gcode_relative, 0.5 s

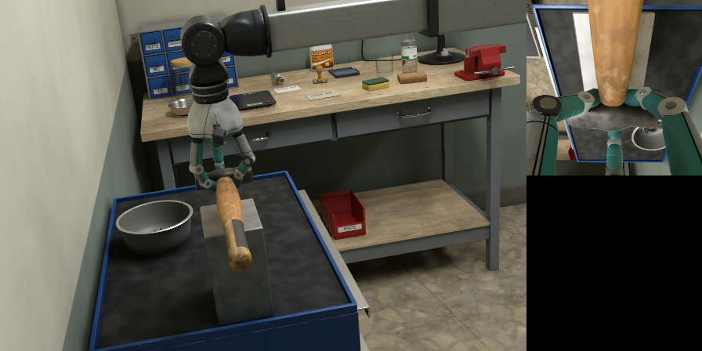R 79 921 229, 5 0 -100, 49 87 2, 32, tips 0 -23 145, 17 9 146, -25 15 146. Camera -1014 963 653, 93 -10 -36, -15 -98 -11

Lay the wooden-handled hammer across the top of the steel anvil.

G91 G1 X-6.4 Y1.5 Z-3.1 A0.0 B-0.3 C0.0 S16.7
